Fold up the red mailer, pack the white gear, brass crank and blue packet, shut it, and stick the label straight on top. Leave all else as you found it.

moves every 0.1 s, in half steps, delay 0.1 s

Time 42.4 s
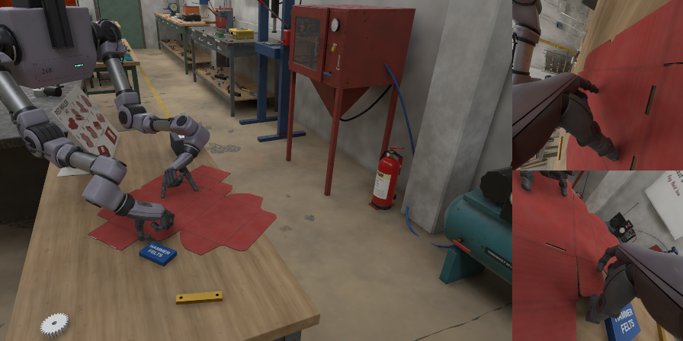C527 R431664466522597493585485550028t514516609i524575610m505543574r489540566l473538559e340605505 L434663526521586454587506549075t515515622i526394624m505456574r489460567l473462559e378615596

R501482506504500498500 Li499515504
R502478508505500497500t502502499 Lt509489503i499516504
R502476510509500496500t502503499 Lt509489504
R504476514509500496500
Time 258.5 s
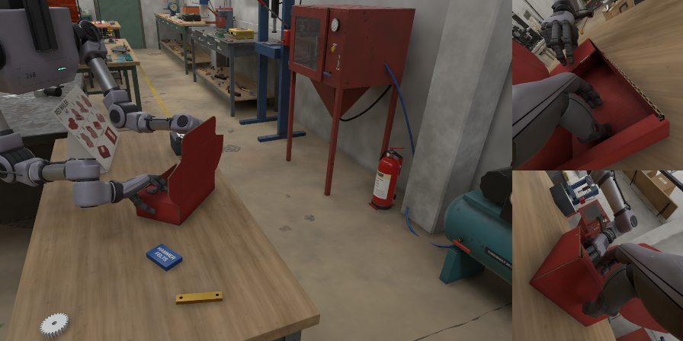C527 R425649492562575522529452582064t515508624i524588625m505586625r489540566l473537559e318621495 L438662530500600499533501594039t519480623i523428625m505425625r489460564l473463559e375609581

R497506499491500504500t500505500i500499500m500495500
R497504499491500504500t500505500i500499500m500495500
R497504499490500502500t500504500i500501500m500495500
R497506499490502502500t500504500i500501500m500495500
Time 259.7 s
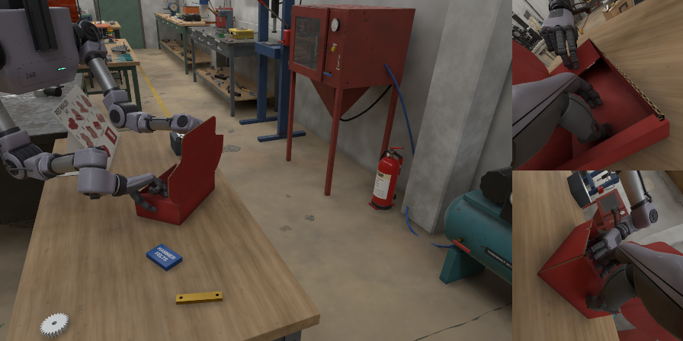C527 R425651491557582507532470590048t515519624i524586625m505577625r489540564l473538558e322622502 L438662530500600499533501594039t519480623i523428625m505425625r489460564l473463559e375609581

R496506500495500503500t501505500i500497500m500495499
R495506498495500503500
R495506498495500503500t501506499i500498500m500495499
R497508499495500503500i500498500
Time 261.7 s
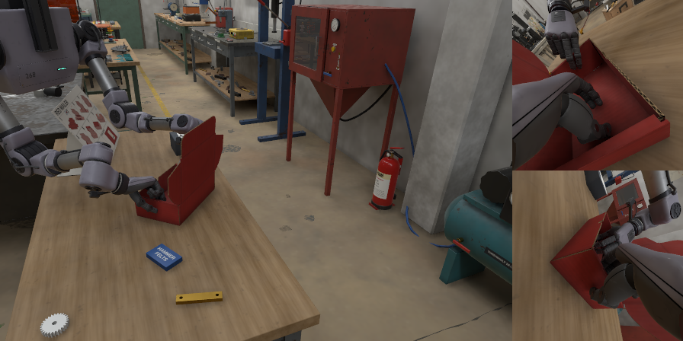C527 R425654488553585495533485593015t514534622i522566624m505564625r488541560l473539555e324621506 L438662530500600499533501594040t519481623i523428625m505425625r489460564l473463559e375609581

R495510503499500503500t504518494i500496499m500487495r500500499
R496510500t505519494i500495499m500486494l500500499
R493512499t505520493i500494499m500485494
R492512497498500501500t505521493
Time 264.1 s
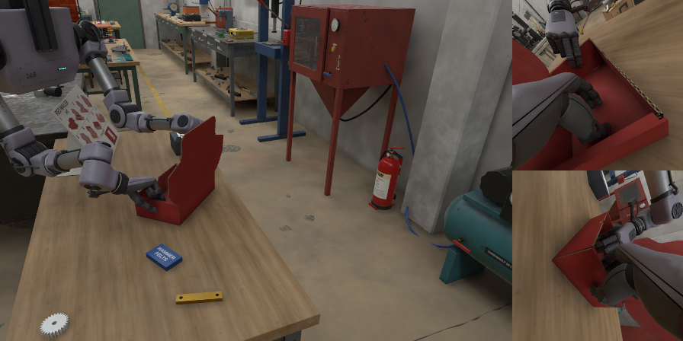C527 R424654487552585493533487594013t515538622i522566624m505565625r488543556l472540551e324621505 L439662530500600498533502594039t519480623i523427625m505425625r489460564l473463559e375609581

R493500490
R493500490
hold
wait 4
R493498490
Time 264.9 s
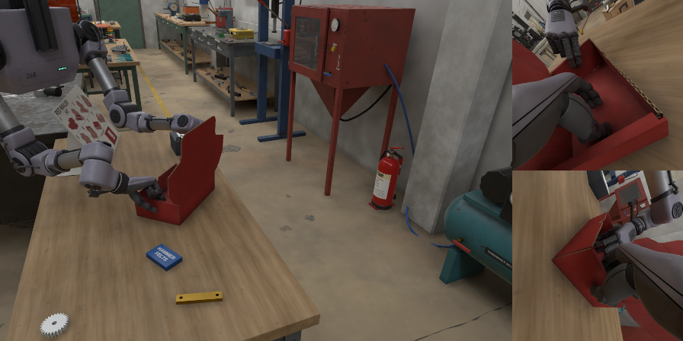C527 R424654487552585493533487594012t515538622i522566624m505564625r488543556l472541551e324621505 L439662530500600498533502594039t519479623i523427625m505425625r489460564l473463559e375609581

hold
hold
hold
R493500490504502498500
R492500488508502498500
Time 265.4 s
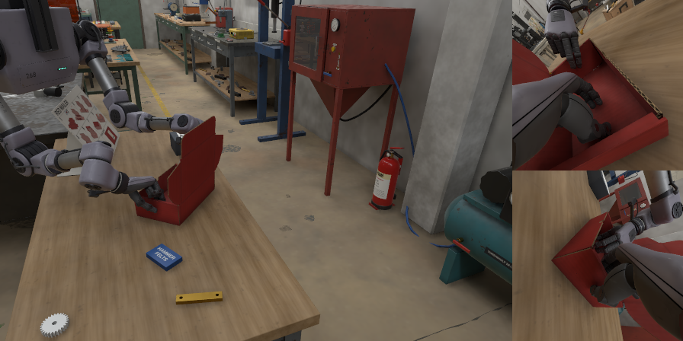C527 R424654487552585494533486593012t515538622i522566624m505564625r488543556l472541551e324621505 L439662530500600498533502594039t519479623i523427625m505425625r489460564l473463559e375609581

R492500488510502498500
R492500488510502498500
R492502488509502496500t507530485m500473485
R492502488511502495500
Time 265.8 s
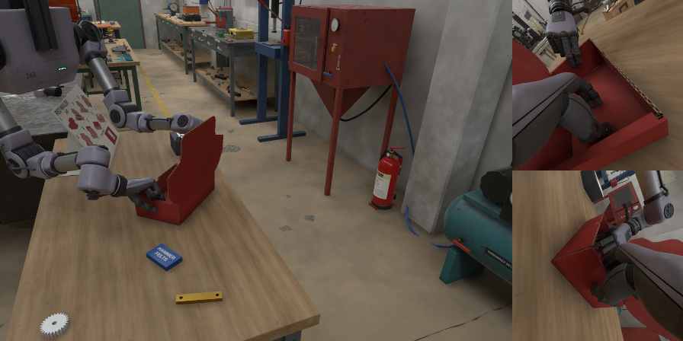C527 R424654487554584500533479592012t514538622i522566624m505565625r488543556l472541551e322621502 L439662530500600498533502594039t519479623i523427625m505425625r489460564l473463559e375609581

R492502488512502497500
R492502488510502498500
hold
hold
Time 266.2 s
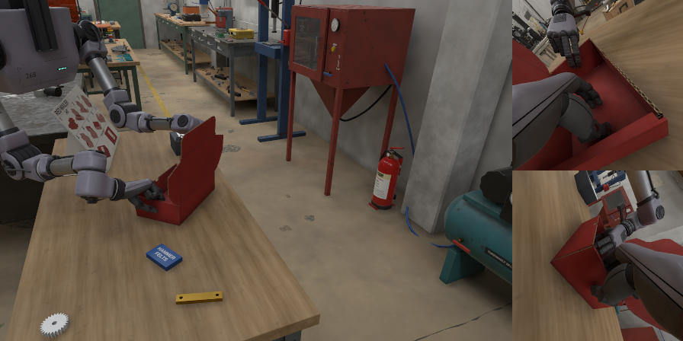C527 R424654487556583505532473591012t514539622i522566624m505565626r488543556l472541551e321621499 L439662530500600498533502594039t519479623i523427625m505425625r489460564l473463559e375609581

R495500489502500499500
Rt508528486i499483494m500472484
hold
hold
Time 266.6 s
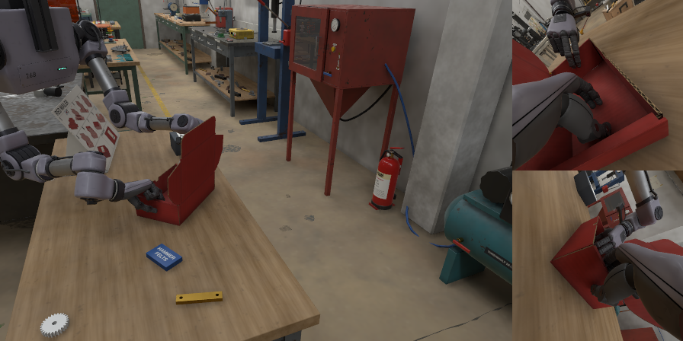C527 R424654487556583506532472591009t515539622i522564623m505564625r488543556l472541551e321621498 L439662530500600498533502594039t519479623i523427625m505425625r489460564l473463559e375609581

hold
hold
R493500494t507529486i499487495m500473485
hold
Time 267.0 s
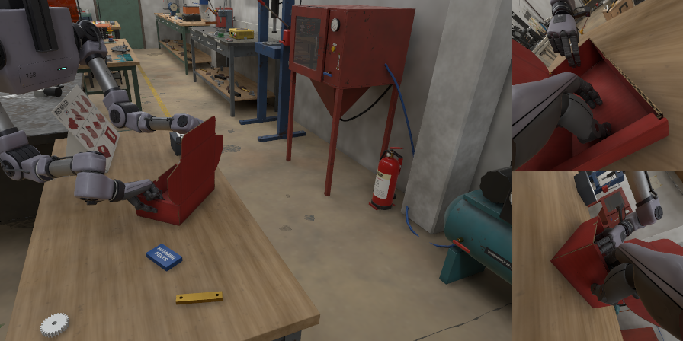C527 R424654486556583506532472591004t515541622i522559623m505560625r488543556l472541551e321621498 L439662530500600498533502594039t519480623i523427625m505425625r489460564l473463559e375609581

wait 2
R496506495498502501500
R496510495496502502500
R494514496496502502500
R495518498497502504500
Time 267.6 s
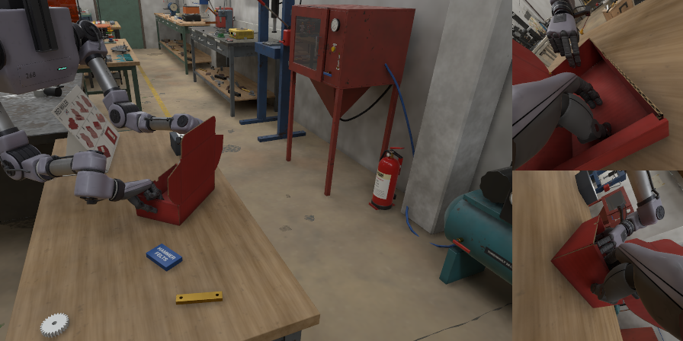C527 R424654486556583504532474591003t515541622i522559623m505560625r488543556l472541551e321621499 L439662530500600498533502594039t519480623i523427625m505425625r489460564l473463559e375609581

R495522498497502504500
R495526498495502504500m500473483
R495526498494502505500t506534479i499489496m500478489
R496528500492500506500
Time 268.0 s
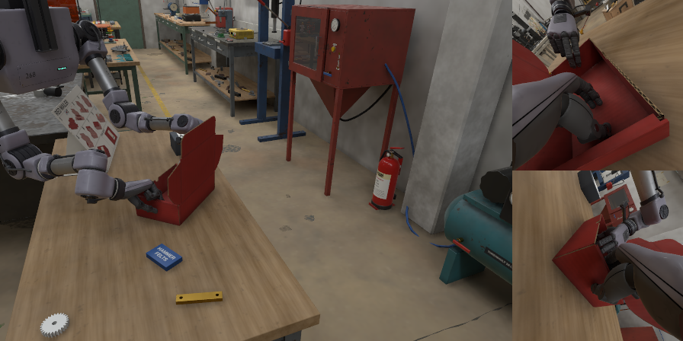C527 R424655486555583501533478592003t514542622i522560623m505561625r488543556l472541551e322621501 L438662530500600499533501594039t519480623i523428625m505425625r489460564l473463559e375609581

R496528500492500506500
R496526502492502506500
R496528502492502506500
R496528502492500506500
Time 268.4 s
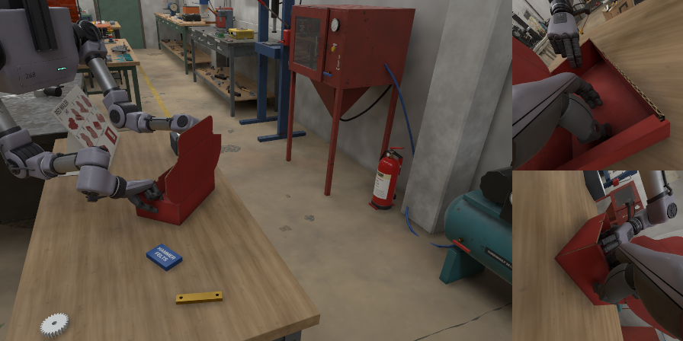C527 R424655486554584496533484593002t513544620i522561623m505562625r488543556l472541551e322621503 L438662530500600499533501594040t519481623i523428625m505425625r489460564l473463559e375609581

R496528502t508530482m500476488
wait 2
R496530502t506525486i499489496m500479490
R496534502t506521489i499492497m500481491
R496536502t505518492i500494498m500483493
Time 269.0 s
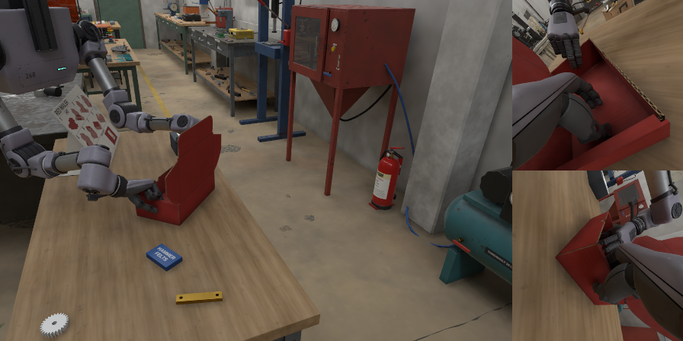C527 R424656486553584494533486593002t513544620i522562623m505562625r488543556l472541551e323621504 L438662530500600499533501594040t519481623i523428625m505425625r489460564l473463559e375609581

R496536502t505515493i500495498m500484493
R496536502t505514494i500495499m500485494
R496538502t505513495i500496499
Rt505512496m500486495
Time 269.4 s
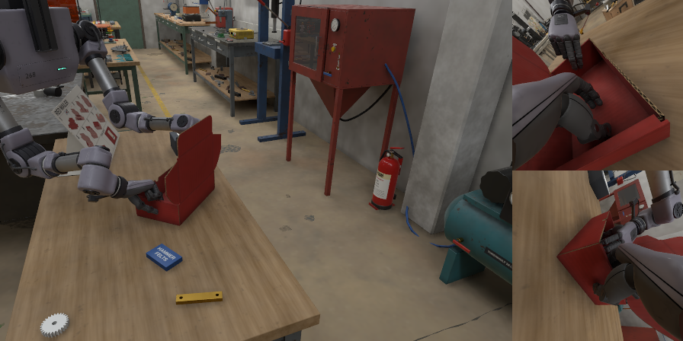C527 R424656486554584494532486594003t512543620i522562623m505562625r488543556l472541551e323621504 L438662530500600499533501594040t519481623i523428625m505425625r489460564l473463559e375609581

Ri500497500
Rm500487495
Rt504512495
hold
Ri500498499
R494534501499502507500t503509497m500491497
R494532501t501503499i500499500m500497499
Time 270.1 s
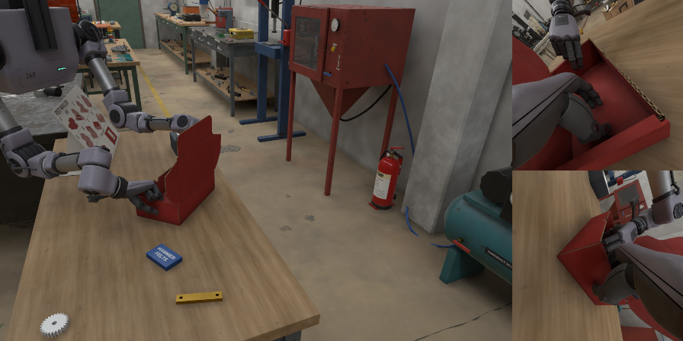C527 R424656486554584494533486593004t513542621i522562624m505561625r488543555l472541551e323622504 L438662530500600499533501594040t519481623i523428625m505425625r489460564l473463559e375609581

R494528501t500499500i500500501m500501500
R493524499i500501500
R493520499i500501500
R493516499t500499500i500502500m500501500
R496512500t500497500i500503500m500503500
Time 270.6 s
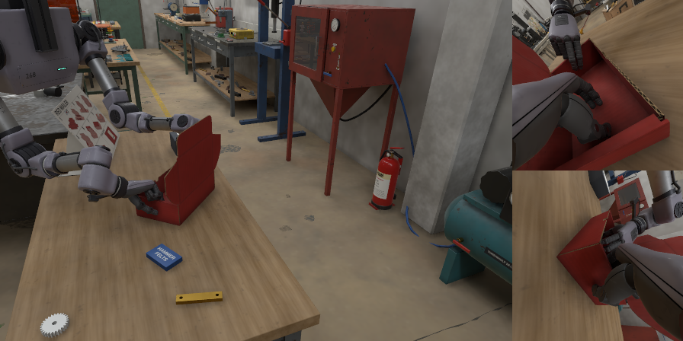C527 R424656486553584494533486593008t512540621i522563624m505564626r488543555l472541551e323622504 L438662530500600499533501594040t519481623i523428625m505425625r489460564l473463559e375609581

R496508500t501488501i501508500m500508499r500498503l500499502
R496504500t502484503i501512501m500510500r500498508l501498505
R494496501t502482502i501514501m500510500r500498507l501498506
R493482499t501484502i501513501m500510500r500499506l500498505
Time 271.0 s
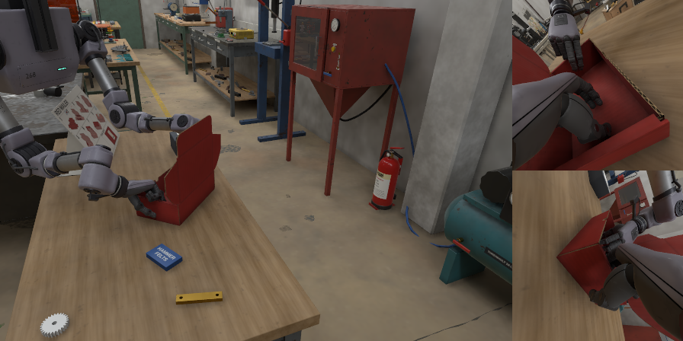C527 R424656486552585493533487593035t514524624i523576625m505574625r489541562l473538556e323621504 L438662530500600499533501594039t519480623i523428625m505425625r489460564l473463559e375609581

R493460499t501486501i501512500m500510500r500500506l500499503
R494442496t500489500i501509500m500509500r500500503l500500502
R496430495503502501500i500504500m500505500
R500430491511504504500t500497500l500500501
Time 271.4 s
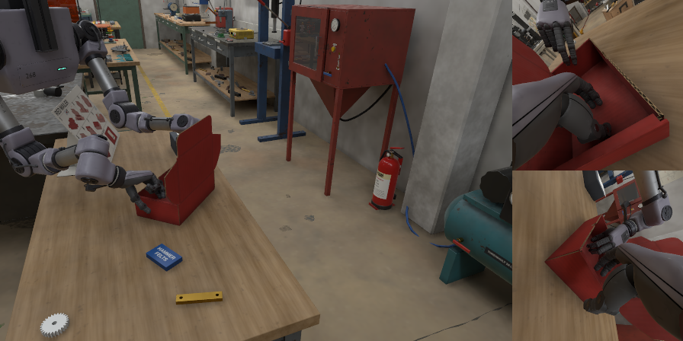C527 R423645486552585494534486593062t515510624i524588625m505585625r489540566l473538559e325621504 L438662530500600499533501594039t519480623i523428625m505425625r489460564l473463559e375609581

R508426485532510511500i500498500
R518422476553516519500i500497500
R520418466565518525500i500498500
R520418462566518528500
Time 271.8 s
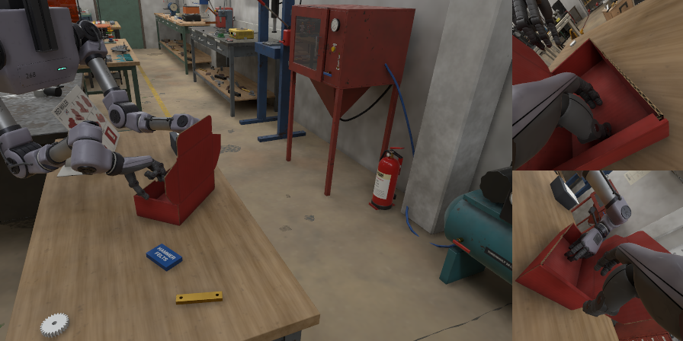C527 R427629483542589517546463581062t515508625i524585625m505585625r489540566l473538559e329615490 L439662530500600499533501594039t519480623i523428625m505425625r489460564l473463559e375609581

R520420458566520528500
R523428454565524529500
R528446447558530530500
R534464442557536533500
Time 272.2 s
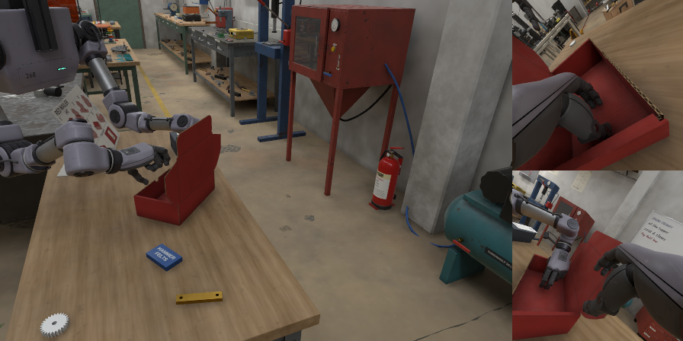C527 R432613474530581551567444549062t515508625i524585625m505585625r489540566l473538559e334606474 L438662530500600498533501594039t519480623i523428625m505425625r489460564l473463559e375609581

R537490443553540533500
R539510442552542535500
R539528446550542536500
R536538450549542534500
